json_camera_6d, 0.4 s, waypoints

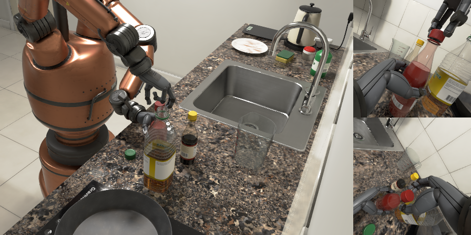R -54 -43 1042, -8 82 57, 97 20 -15, 43, tips 13 11 104, 20 67 105, 5 68 106, -8 34 55. L -58 55 1104, 18 71 -68, -98 15 -11, 51, tips 13 -7 105, 18 -71 105, 3 -71 105, -10 -69 102. Camera 780, 7 -81 -58
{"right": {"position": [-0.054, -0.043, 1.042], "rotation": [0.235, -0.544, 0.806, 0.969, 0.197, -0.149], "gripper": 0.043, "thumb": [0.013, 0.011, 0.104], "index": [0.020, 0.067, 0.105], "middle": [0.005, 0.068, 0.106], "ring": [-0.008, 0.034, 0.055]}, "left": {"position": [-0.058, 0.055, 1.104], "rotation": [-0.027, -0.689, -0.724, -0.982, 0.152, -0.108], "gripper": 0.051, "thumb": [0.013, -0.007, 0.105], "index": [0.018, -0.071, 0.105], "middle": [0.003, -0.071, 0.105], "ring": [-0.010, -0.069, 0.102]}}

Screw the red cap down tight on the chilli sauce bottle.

{"right": {"position": [-0.054, -0.043, 1.042], "rotation": [0.235, -0.544, 0.805, 0.969, 0.197, -0.149], "gripper": 0.020, "thumb": [0.013, 0.024, 0.105], "index": [0.020, 0.054, 0.105], "middle": [0.005, 0.054, 0.105], "ring": [-0.008, 0.034, 0.055]}, "left": {"position": [-0.058, 0.055, 1.104], "rotation": [-0.026, -0.690, -0.724, -0.983, 0.151, -0.108], "gripper": 0.037, "thumb": [0.014, -0.037, 0.099], "index": [0.017, -0.054, 0.103], "middle": [0.003, -0.063, 0.103], "ring": [-0.010, -0.066, 0.102]}}
